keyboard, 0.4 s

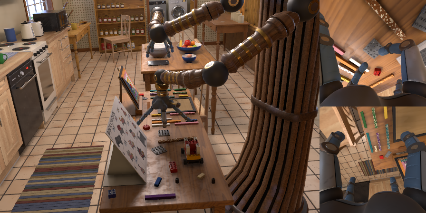R -18 523 2236, 0 100 0, -83 0 -56, 195, tips 0 -110 179, 109 0 179, 0 109 179, -109 0 179. L -9 779 1567, 1 100 -1, 7 -1 -100, 50, tips 0 35 165, 144 0 159, 0 -35 165, -146 0 157. Base. Camera 1598, -2 39 92, 100 4 0

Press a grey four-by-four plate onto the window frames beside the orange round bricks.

L> a2 f1 s3 e1
